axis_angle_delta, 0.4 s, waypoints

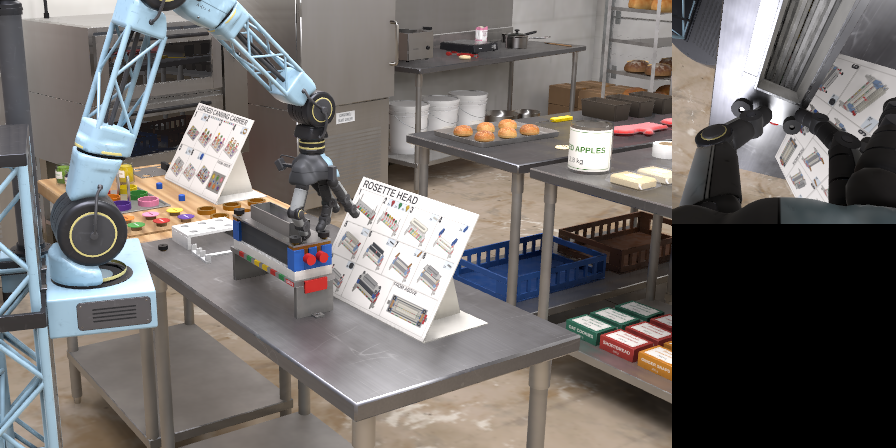R 562 150 201, 0 0 -100, 81 59 0, 30, tips 0 -28 176, 30 125 157, 0 25 178, -30 122 159. Base. Camera 19 -1886 841, 27 92 -29, 96 -28 0

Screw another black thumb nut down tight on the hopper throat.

position: 4.4 -0.7 0.0; rotation: 0.74 0.48 -0.48 0.4; gripper: 2.7; thumb: 0.0 0.1 0.1; index: 0.0 -0.1 0.0; middle: 0.0 -0.3 0.0; ring: 0.0 0.3 -0.3
base: 0.0 0.0 0.0
